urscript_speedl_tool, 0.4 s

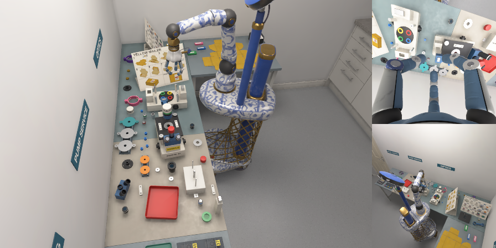R -64 860 1175, 1 100 1, -15 1 -99, 38, tips 0 -27 147, 23 13 146, -23 13 146. Base. Camera 2093, 0 75 66, 100 0 0

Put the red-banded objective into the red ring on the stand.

speedl(in_tool([-0.219, 0.066, 0.061, -0.01, 0.00, -0.37]), a=5)
rq_move(186)
set_thumb([0.000, 0.000, 0.000])
set_index([0.000, 0.000, 0.000])
set_middle([0.000, 0.000, 0.000])
set_base([0.000, 0.000, 0.000])
